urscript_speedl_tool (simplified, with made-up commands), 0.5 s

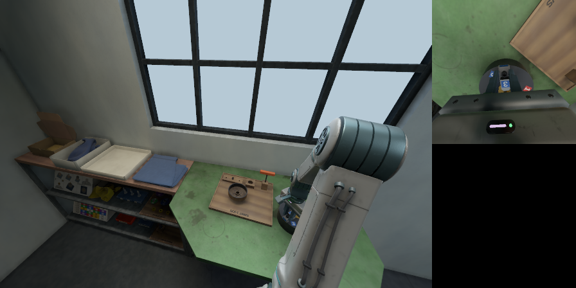R 324 647 427, 0 100 1, -42 -1 91, 20. Base. Camera 735, 0 53 85, 100 0 0

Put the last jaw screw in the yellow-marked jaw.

speedl(in_tool([0.025, 0.107, -0.063, 0.01, 0.00, 0.27]), a=5)
rq_move(208)
set_base([0.000, 0.000, 0.000])
